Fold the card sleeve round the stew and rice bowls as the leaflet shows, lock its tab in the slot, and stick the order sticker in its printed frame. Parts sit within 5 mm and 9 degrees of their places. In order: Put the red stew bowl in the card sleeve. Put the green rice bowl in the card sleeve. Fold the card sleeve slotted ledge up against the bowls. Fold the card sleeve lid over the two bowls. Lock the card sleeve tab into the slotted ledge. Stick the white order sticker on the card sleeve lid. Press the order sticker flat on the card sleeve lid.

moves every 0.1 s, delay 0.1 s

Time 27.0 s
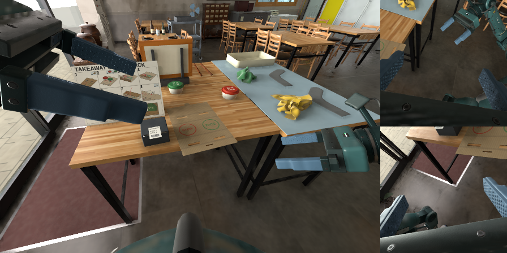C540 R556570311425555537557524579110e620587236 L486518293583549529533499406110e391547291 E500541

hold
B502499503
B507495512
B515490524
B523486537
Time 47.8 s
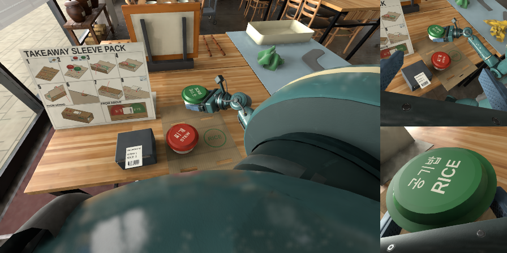C552 R508613374424541551555500583100e576605275 L450515273547549574585499447110e377543212 E461552

R524498448500492501500e522486455
R524497448500492500500e518484454
R523498447500492500500
R522499450500492501500
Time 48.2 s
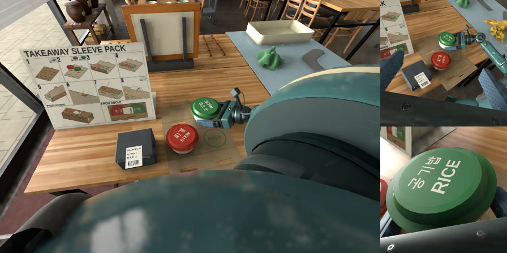C552 R518612353419541542546500589100e584599256 L450515273547549574584499446110e377543212 E461552

R520503458500493501500
R516508466501495501500
R509515480501497501500
R504519492
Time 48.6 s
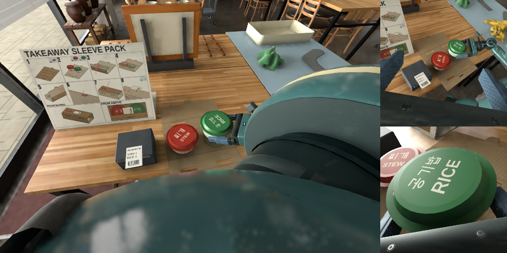C552 R525615336416541535538499592100e585593243 L450515273547549574585499447110e377543212 E461552

R501514499
R500505500
hold
hold
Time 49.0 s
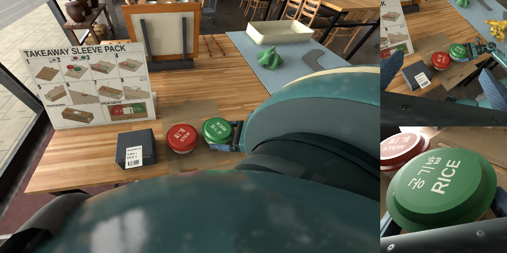C552 R525619336415540535538500593100e584593242 L450515273547549574585499447110e377543212 E461552

hold
hold
hold
R501499501
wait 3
R498501501
R497504502
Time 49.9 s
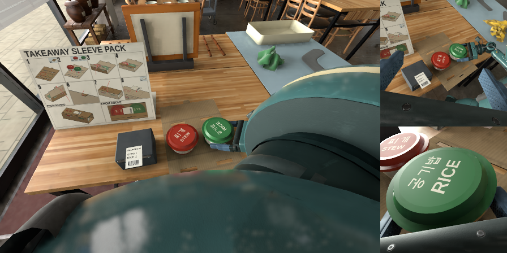C552 R525619336415540535538500593100e584594243 L450515273547549574585499447110e377543212 E461552

R498506502
R499505501
R500503500
hold
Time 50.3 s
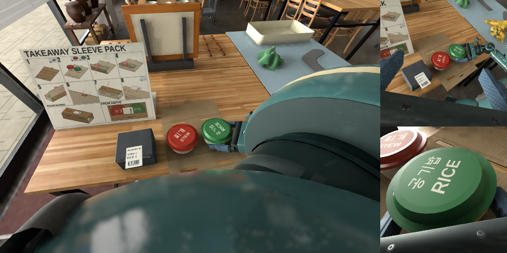C552 R525622337415540535538500593100e584594243 L450515273547549574585499447110e377543212 E461552

hold
R500500500500500500511
hold
hold
